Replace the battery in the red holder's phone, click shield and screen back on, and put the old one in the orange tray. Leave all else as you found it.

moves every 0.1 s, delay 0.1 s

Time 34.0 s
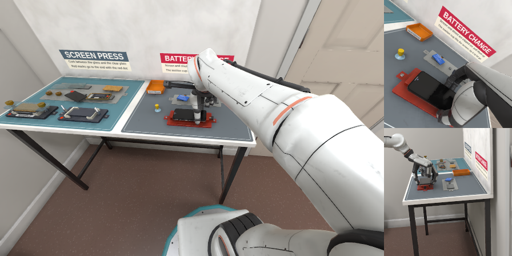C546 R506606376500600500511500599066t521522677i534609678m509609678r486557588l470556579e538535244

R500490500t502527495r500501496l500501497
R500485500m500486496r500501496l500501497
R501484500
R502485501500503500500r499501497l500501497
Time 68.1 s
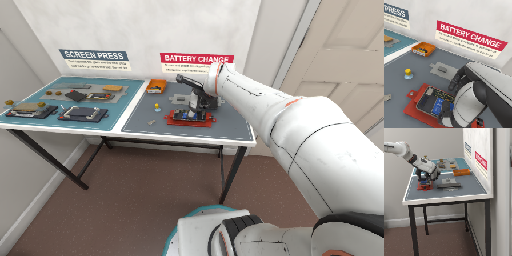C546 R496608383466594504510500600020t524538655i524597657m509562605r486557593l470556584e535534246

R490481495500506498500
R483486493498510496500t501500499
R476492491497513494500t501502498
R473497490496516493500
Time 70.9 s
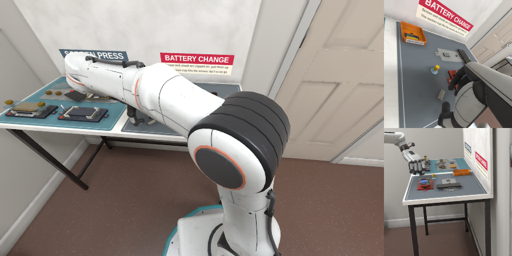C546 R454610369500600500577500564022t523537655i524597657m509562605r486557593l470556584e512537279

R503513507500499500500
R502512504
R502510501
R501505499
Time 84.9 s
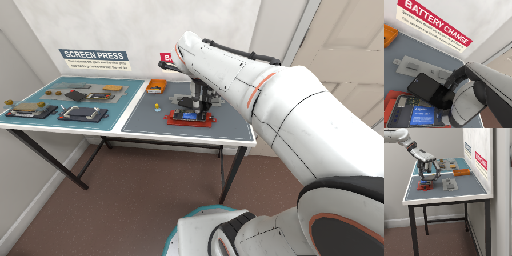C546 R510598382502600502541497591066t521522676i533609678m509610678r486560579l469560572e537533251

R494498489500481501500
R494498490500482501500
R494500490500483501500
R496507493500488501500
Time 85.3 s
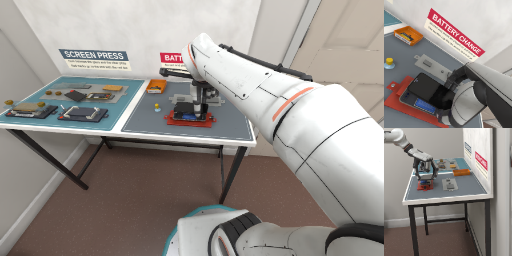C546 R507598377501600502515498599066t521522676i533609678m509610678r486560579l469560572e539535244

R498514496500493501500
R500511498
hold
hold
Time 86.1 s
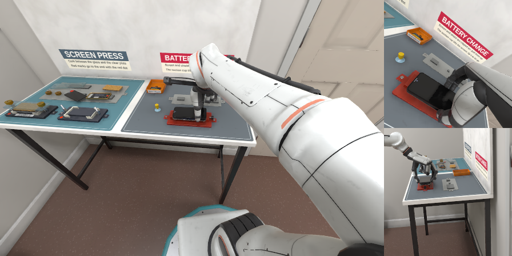C546 R506603376498600503510498599066t521522676i533609678m509610678r486560579l469560572e539535242

R501503500500500501500
R500503500
R500502500t501518498i499491499m500491498
Rt500506500i500497500m500497500
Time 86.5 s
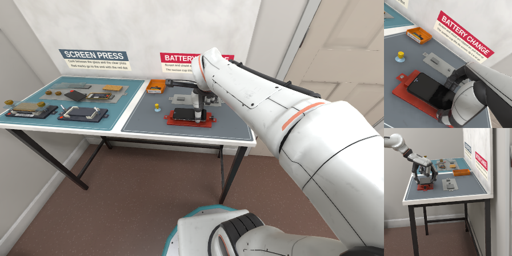C546 R506604376497600503510498599066t521522677i533609678m509610678r486560579l469560572e539535242

Rt500499500i500501500m500501500
Rt500499500i500501500m500501500
Rt500499500i500502500m500502500
Rt500498500i500502500m500502500
Rt500496500i500504500m500505500r500499502l500499502
Ri500504500m500504500r501496504l500500504
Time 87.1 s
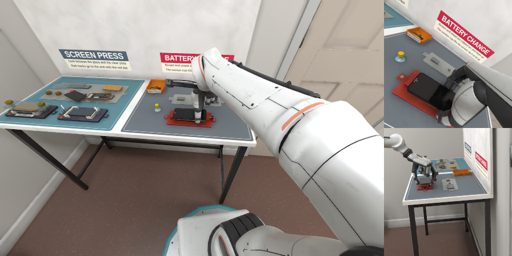C546 R506605376497600503510498599072t521519677i533612678m509613678r486560580l469560573e539535242

Rt500498500r500498508l500498505
Rr500499506l502497508
Rr500500504l502496505
Rr500500503l501499503
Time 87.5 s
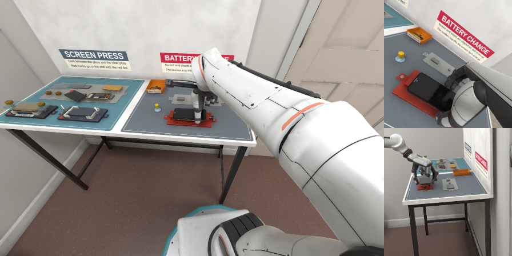C546 R506605376497600503510498599078t521516677i534616678m509616678r486557587l469557580e539535242

Rr500500503l500500503
Rt500501500r500500503l500500503
Rr500500503
R500498500r500500503
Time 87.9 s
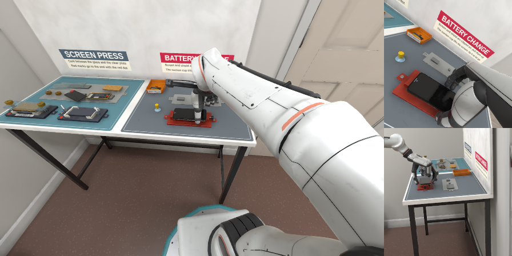C546 R506605376497600503510498599078t521517677i534616678m509616678r486557591l470556584e539535242

R499490503
R497482508
R490485520
R484494531
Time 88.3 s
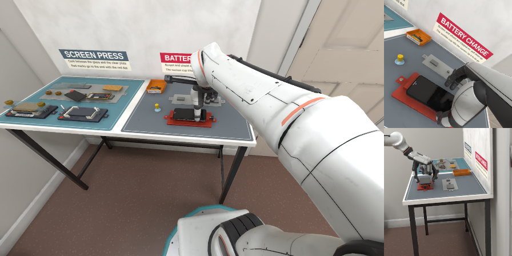C546 R505600379497600503510498599078t521517677i533616678m509616678r486557594l470556584e538534246

R485502531
R489503523
R494505511
R498508503
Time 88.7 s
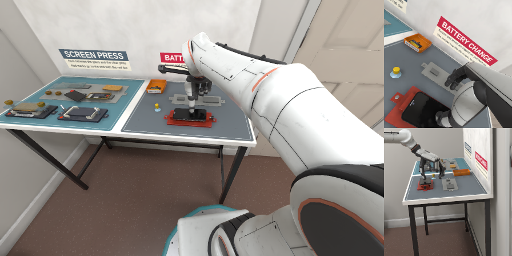C546 R499600390498600502510499599078t521517677i534616678m509616678r486557594l470556584e535533257

R500510500
R501512499
R501513499
hold
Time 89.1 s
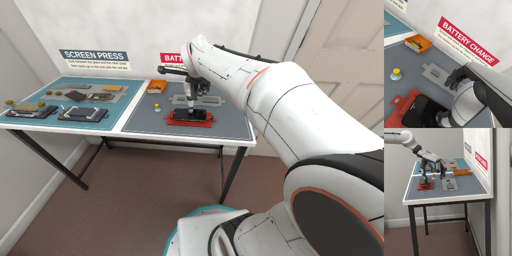C546 R499602391496600501510499600077t521518676i534616678m509616678r486557594l470556584e534533258

hold
R501499499t501499501
R502486498
R506468494
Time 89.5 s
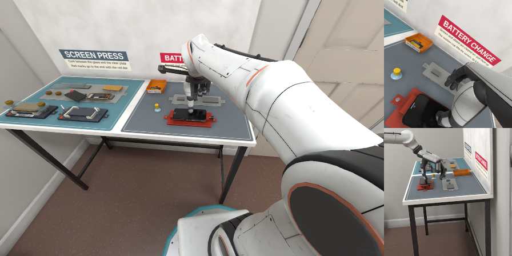C546 R499601390497600500510500599077t521517677i534616678m509616678r486557594l470556584e534533258

R510456488
R511460486
R510470488t500500499
R506484493
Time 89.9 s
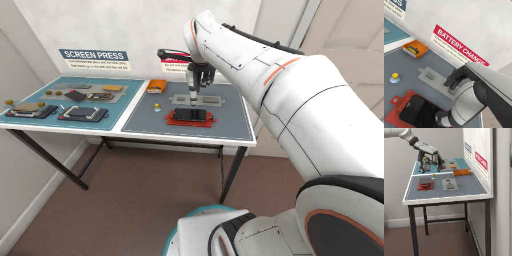C546 R502585386497600503510497599078t521517677i534616678m509616678r486557594l470556584e536533252

R502494498
hold
hold
hold
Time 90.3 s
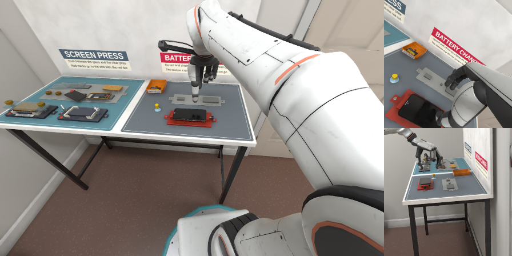C546 R503582385497600503510498599078t521517676i534616678m509616678r486557594l470556584e536533251

hold
hold
hold
hold
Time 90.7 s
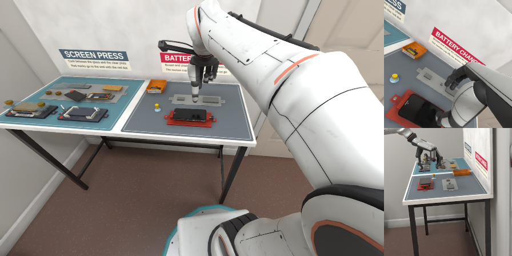C546 R503582385497600503510498599078t521517676i534616678m509616678r486557594l470556584e536533252

hold
hold
hold
hold
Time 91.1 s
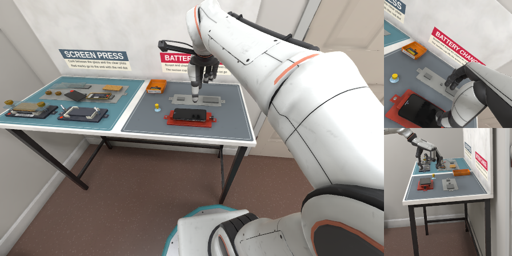C546 R503582385497600503510498599078t521517676i534616678m509616678r486557594l470556584e536533252

done
